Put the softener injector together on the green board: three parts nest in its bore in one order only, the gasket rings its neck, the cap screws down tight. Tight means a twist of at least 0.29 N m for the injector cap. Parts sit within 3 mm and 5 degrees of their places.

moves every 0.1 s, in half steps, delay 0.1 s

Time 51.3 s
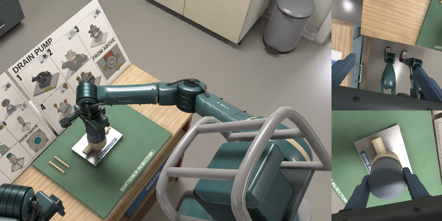C557 R459782407500600500433500574058e535726410 L444725311500600500560500580110e439681237

R501500502500556500500
R501500502500530500500
hold
hold
R501500502500500500514
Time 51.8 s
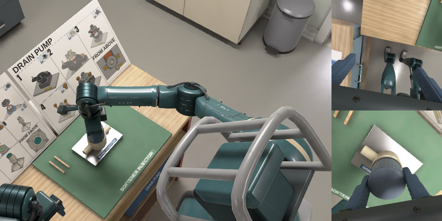C557 R459782407500600500474500596058e535728409 L444725311500600500560500580110e439681237

R501500502500500500509
hold
hold
R500500500500494500500
R500500500500476500500
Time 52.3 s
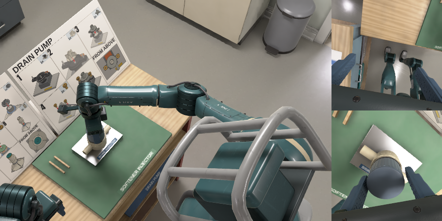C557 R459782407500600500474500597067e535728409 L444725311500600500560500580110e439681237

R500500500500456500500
R500500500500446500500
R500500500500448500500
R500500500500466500500
hold
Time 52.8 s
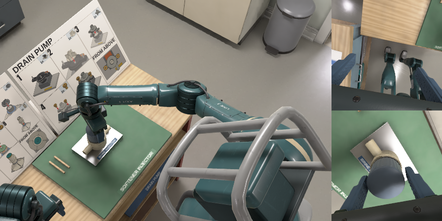C557 R459782407500600500441500580067e535727410 L444725311500600500560500580110e439681237

hold
R500500500500500500486
hold
hold
hold
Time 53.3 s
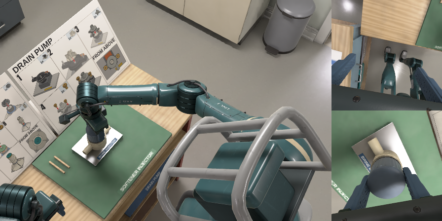C557 R459782407501600500436500577058e535726410 L444725311500600500560500580110e439681237

R498500500500504502500
R498500501500524502494
R498500501500546500500
R498500501500556500500
R498500501500554500500
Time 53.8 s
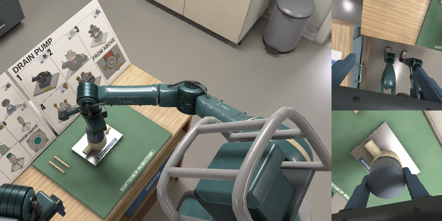C557 R459782407500600500454500589058e535727410 L444725311500600500560500580110e439681237

R498500501500536500500
hold
R501500502
hold
R501500502500506500514
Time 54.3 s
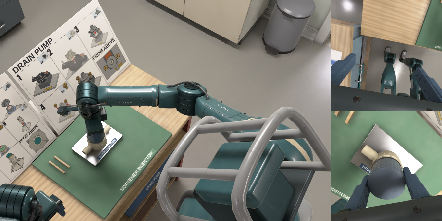C557 R459782407500600500471500596058e535728409 L444725311500600500560500580110e439681237

R501500502500506500508
hold
hold
R500496498500500500523
R500474500500490500500
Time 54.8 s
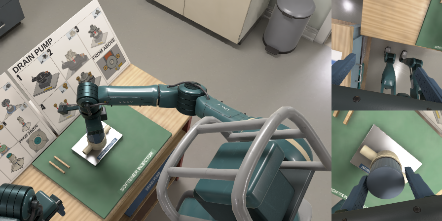C557 R459782407500600500473500596067e535728409 L444725311500600500560500580110e439681237

R500448500500482500500
R500422500500478500500
R503410497500476500500
R520410493500476500500
R542420487500476500500
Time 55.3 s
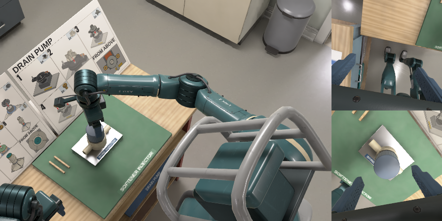C557 R460764407500600500456500590089e535721412 L444725311500600500560500580110e439681237

R562434482500476500500
R569452479500476498500e551476537
R560478481500478498500e549472534
R544498486499480498500e541476526
R525506492499486498500
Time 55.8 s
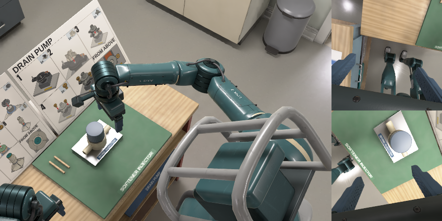C557 R475751402499600501438499579089e546715421 L444725311500600500560500580110e439681237

hold
R500500498
hold
hold
hold
